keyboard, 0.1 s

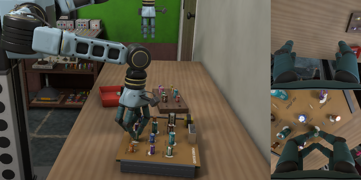R -3 417 788, -5 100 -6, -72 -7 -69, 8, tips 18 -11 129, 19 13 130, -19 5 127, -19 -5 127. L 64 247 1475, 0 100 0, 8 0 -100, 112, tips 19 66 131, 19 -66 131, -19 -66 131, -19 66 131. Base. Camera 480, 1 35 94, 100 -2 0

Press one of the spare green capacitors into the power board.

R> f2 x8 middle 0 0 1 ring 0 0 1
